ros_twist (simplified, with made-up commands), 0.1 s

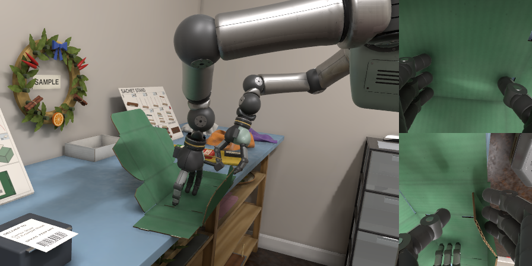R 478 -175 58, 16 31 -94, -98 -5 -19, 37, tips 0 -28 145, 23 28 146, 0 27 146, -23 30 147. L 528 70 23, 18 -3 -98, -9 99 -5, 78, tips 0 49 145, 23 -48 147, 0 -47 147, -23 -47 147. Base. Camera 115 974 391, 38 -91 -18, -91 -40 8

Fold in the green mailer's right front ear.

right_twist: {linear: {x: 0.086, y: 0.065, z: 0.018}, angular: {x: -0.02, y: 0.53, z: 0.18}}
right_gripper: {position: 0.040}
right_thumb: {thumb_x: 0.000, thumb_y: 0.000, thumb_z: 0.000}
right_index: {index_x: 0.000, index_y: 0.000, index_z: 0.000}
right_middle: {middle_x: 0.000, middle_y: 0.000, middle_z: 0.000}
right_ring: {ring_x: 0.000, ring_y: 0.000, ring_z: 0.000}
left_twist: {linear: {x: 0.000, y: 0.000, z: 0.000}, angular: {x: 0.00, y: 0.00, z: 0.00}}
left_gripper: {position: 0.081}
left_thumb: {thumb_x: 0.000, thumb_y: 0.000, thumb_z: 0.000}
left_index: {index_x: 0.000, index_y: 0.000, index_z: 0.000}
left_middle: {middle_x: 0.000, middle_y: 0.000, middle_z: 0.000}
left_ring: {ring_x: 0.000, ring_y: 0.000, ring_z: 0.000}
cmd_vel: {linear: {x: 0.000, y: 0.000}, angular: {z: 0.00}}
